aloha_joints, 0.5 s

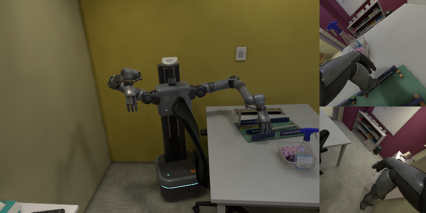R joints 22 122 14 113 115 -76 34, 480 -330 1111, 0 0 -100, 100 0 0, 96, tips 17 -13 122, 29 106 123, 6 107 125, -18 107 121. L joints 9 101 -14 99 93 -47 11, 562 523 830, 0 0 -100, -100 2 0, 25, tips 17 -26 124, 25 -67 125, 6 -67 125, -14 -68 121. Torso joints 456. Base. Camera 1985 -307 1722, -92 9 -39, 13 99 -9
[0.163, 1.757, -0.246, 1.731, 1.627, -0.819, 0.190, 0.26, 0.017, -0.026, 0.124, 0.025, -0.067, 0.125, 0.006, -0.067, 0.125, -0.014, -0.068, 0.121, 0.382, 2.130, 0.246, 1.975, 2.002, -1.329, 0.600, 1.00, 0.017, -0.013, 0.122, 0.029, 0.106, 0.123, 0.006, 0.107, 0.125, -0.018, 0.107, 0.121, 0.456, 0.000, 0.000, 0.000]

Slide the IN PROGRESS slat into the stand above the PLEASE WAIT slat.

[0.150, 1.749, -0.254, 1.737, 1.613, -0.801, 0.199, 0.26, 0.017, -0.026, 0.124, 0.025, -0.067, 0.125, 0.006, -0.067, 0.125, -0.014, -0.068, 0.121, 0.380, 2.132, 0.247, 1.974, 2.003, -1.328, 0.600, 1.00, 0.017, -0.013, 0.122, 0.029, 0.106, 0.124, 0.006, 0.107, 0.125, -0.018, 0.107, 0.121, 0.456, 0.000, 0.000, 0.000]
